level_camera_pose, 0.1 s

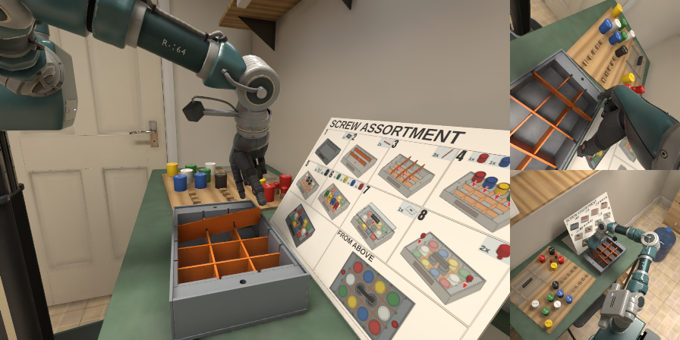R -4 175 469, 25 95 -17, -34 25 91, 71, tips 15 -12 123, 15 106 124, 6 44 74, -10 40 66, -21 39 59. Base. Camera 1162, 1 25 97, 100 -3 0
R499544367525595483466525591071t500500500i500500500m500500500r500500500l500500500 B500500500

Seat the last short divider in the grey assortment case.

R500543366524596488468520592065t500504502i500495502
